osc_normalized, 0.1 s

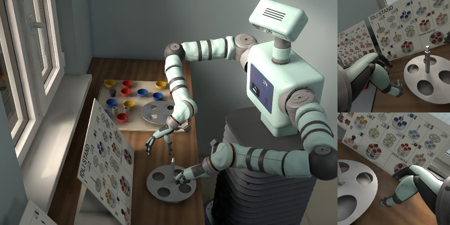R 520 25 77, 8 32 -94, 98 -20 2, 68, tips 13 0 104, 18 81 105, 3 80 105. L 487 248 131, 6 -36 -93, -99 -10 -2, 27, tips 14 -12 90, 13 -66 91, 5 -36 62. Base. Camera 841 1094 1070, -25 -77 -58, -96 28 5

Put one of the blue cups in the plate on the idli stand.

[0.035, -0.140, 0.001, -0.006, 0.012, -0.074, -0.63, 0.000, 0.000, 0.000, 0.000, 0.000, 0.000, 0.000, 0.000, 0.000, -0.026, 0.095, 0.108, -0.004, -0.005, 0.044, 0.33, 0.000, 0.000, 0.000, 0.000, 0.000, 0.000, 0.000, 0.000, 0.000, 0.000, 0.000, 0.000]
